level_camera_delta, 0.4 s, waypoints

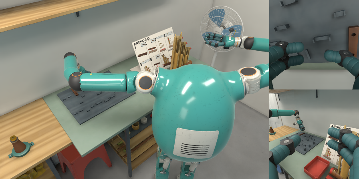R 425 565 1079, -98 0 20, 20 -1 98, 46, tips 0 -32 145, 12 31 147, -12 31 146. L -370 862 1069, 15 97 21, -92 21 -34, 30, tips 0 24 129, 12 -23 131, -12 -23 131. Base. Camera 961, -1 66 75, 100 2 0

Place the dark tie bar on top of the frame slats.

R500500500500500500499t500499500i500500499m500500500 L417544490474471513501t500500500i500500500m500500500 B500500500
